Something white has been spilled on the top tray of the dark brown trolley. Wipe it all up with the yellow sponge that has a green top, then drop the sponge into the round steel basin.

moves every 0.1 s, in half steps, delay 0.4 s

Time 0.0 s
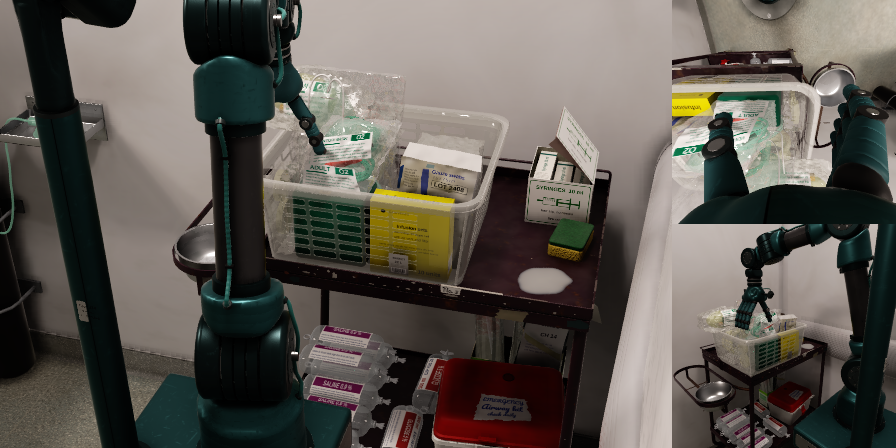C531 R471680619500600500404500529126t500424645i535574647m512574647r488574647l465574647

hold
R509500490t500503500i500496500m500496500r500496500l500496500
R524500472t500507500i500493500m500493500r500493500l500493500
R544500452500502500500t500510500i500491500m500491500r500491500l500491500
R561500435500504500500t500510499i500490499m500490499r500490499l500490499
R575498425502504499500t500509499i500490499m500490499r500490499l500490499
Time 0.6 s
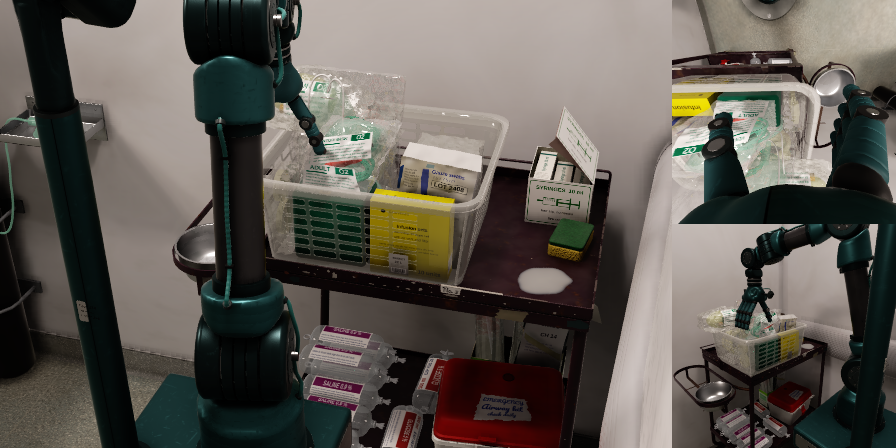C531 R471680619500600500404500529126t500424645i535573647m512573647r488573647l465573647

R583500424502504499500t500507500i500490500m500490500r500490500l500490500
R589500429500504500500t500507499i500490500m500490500r500490500l500490500
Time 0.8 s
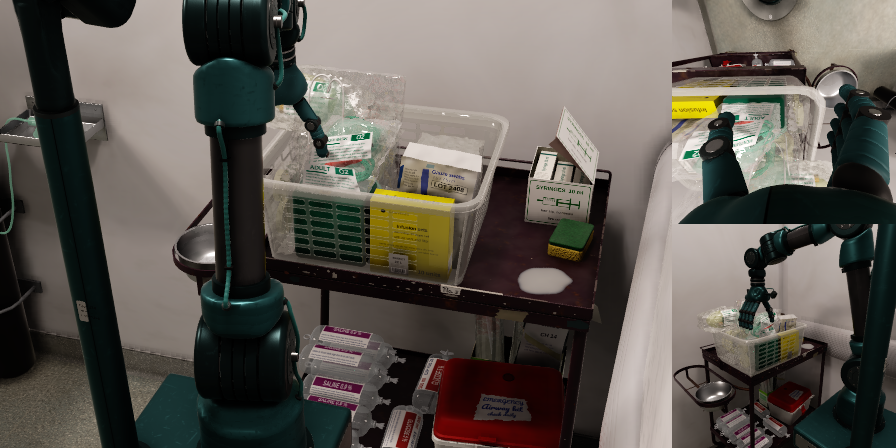C531 R474680616500600500404500529120t500429645i535568647m512568647r488568647l465568647

R593500435500504500500t500507499i500494500m500494500r500494500l500494500
R596500443499504498500t500508499i500495500m500495500r500495500l500495500
